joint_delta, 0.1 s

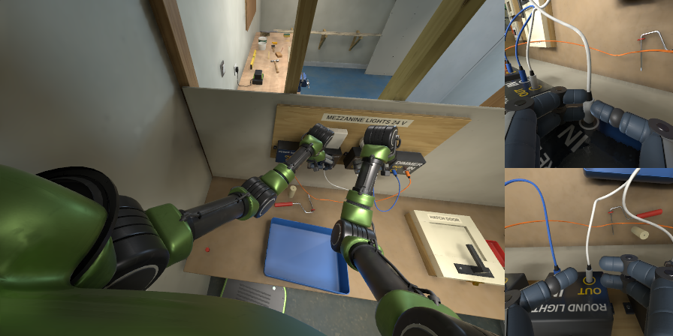R joints 4 31 94 -37 -103 -123, 644 -324 413, 8 2 -100, -24 97 0, 24, tips 0 -21 130, 12 20 130, -12 20 130. L joints -29 45 59 -3 -100 -54, 661 -174 354, 14 -63 -77, -4 77 -64, 4, tips 0 10 126, 12 -10 130, -12 -10 130. Torso joints 824. Base. Camera 101 20 1022, 56 17 -81, 29 -96 0

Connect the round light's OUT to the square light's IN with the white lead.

R500501497500501501499t500500500m500501500 L504513477501511496496t500485490i500514491m500515491 B500500500
